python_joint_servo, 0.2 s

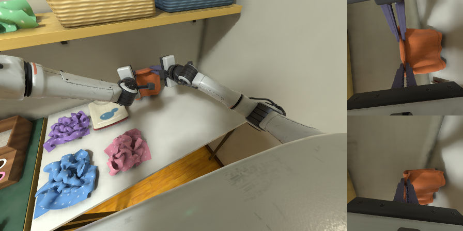R joints 48 32 -48 89 -156 35 125, 723 -119 973, 88 37 -31, -31 -5 -95, 7. L joints 105 0 -136 83 -160 54 43, 708 -14 973, 94 -14 -31, -31 -4 -95, 7. Torso joints 348. Base. Head -20 52. Camera 141 -26 1310, 58 -21 -79, -34 -94 0
right.servo_j([0.831, 0.551, -0.841, 1.555, -2.715, 0.613, 2.174])
right.gripper.move(0.007)
left.servo_j([1.840, 0.007, -2.370, 1.447, -2.798, 0.936, 0.753])
left.gripper.move(0.007)
torso.move(0.348)
base.move(0.000, 0.000, 0.000)
head.move(-0.348, 0.909)

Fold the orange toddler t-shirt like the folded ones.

right.servo_j([0.798, 0.592, -0.831, 1.646, -2.687, 0.693, 2.188])
left.servo_j([1.857, 0.020, -2.350, 1.526, -2.746, 0.959, 0.740])
left.gripper.move(0.004)
